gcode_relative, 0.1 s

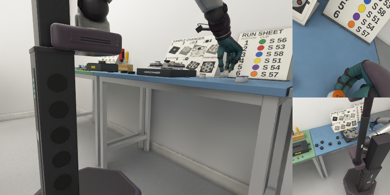R 509 -337 869, 0 0 -100, 99 -16 0, 21, tips 15 29 124, 24 64 125, 7 65 125, -10 40 63, -21 39 57. Base. Camera -217 -698 861, 62 77 -17, 78 -62 3

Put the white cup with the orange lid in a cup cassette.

G91 G1 X-2.7 Y21.3 Z10.5 A0.0 B-0.1 C0.9 S5.7
M100 (middle) -0.6 -1.0 -0.5
M100 (little) -0.4 0.5 -1.2
